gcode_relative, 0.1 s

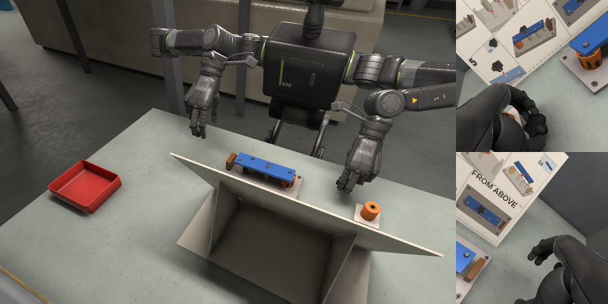R 512 -156 993, 0 0 -100, 100 1 0, 62, tips 15 8 124, 24 85 126, 6 85 125, -10 40 66, -21 39 60. L 448 239 893, 0 0 -100, -100 3 0, 29, tips 15 -25 124, 23 -69 125, 6 -68 124, -10 -43 56, -22 -42 51. Base. Camera 1004 149 1426, -66 -32 -68, -44 90 1

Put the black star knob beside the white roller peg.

T1 G91 G1 X-0.7 Y12.3 Z0.0 A0.0 B0.0 C0.0 S62.1
T2 G91 G1 X0.1 Y0.6 Z-4.7 A0.0 B0.1 C-0.2 S14.0
T2 M100 (thumb) -0.1 6.2 2.1
T2 M100 (index) 0.5 -3.5 1.0
T2 M100 (middle) 0.0 -2.6 0.6
